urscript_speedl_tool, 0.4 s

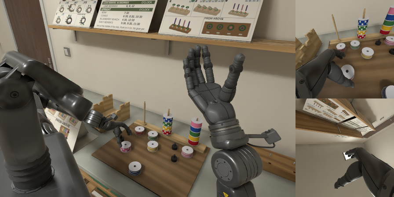R 146 72 362, -10 -99 2, -27 5 96, 96, tips 15 -12 123, 21 106 124, 4 106 125, -13 107 122, -28 104 102. L -110 615 764, 44 88 -17, -36 0 -93, 92, tips 15 6 124, 24 -101 125, 6 -100 125, -10 -40 66, -22 -39 59. Base. Camera 692, 1 43 90, 100 -2 0

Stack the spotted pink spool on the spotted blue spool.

speedl(in_tool([0.000, 0.000, 0.000, 0.00, 0.00, 0.00]), a=5) # right
rq_move(0) # right
set_thumb([0.000, 0.000, 0.000]) # right
set_index([0.000, 0.000, 0.000]) # right
set_middle([0.000, 0.000, 0.000]) # right
set_ring([0.000, 0.000, 0.000]) # right
set_little([0.000, 0.000, 0.000]) # right
speedl(in_tool([-0.041, -0.003, 0.077, 0.00, 0.00, 0.00]), a=5) # left
rq_move(93) # left
set_thumb([0.000, -0.039, 0.001]) # left
set_index([0.000, 0.050, 0.001]) # left
set_middle([0.000, 0.044, -0.001]) # left
set_ring([0.000, 0.000, 0.000]) # left
set_little([0.000, 0.000, 0.000]) # left
set_base([0.000, 0.000, 0.000])
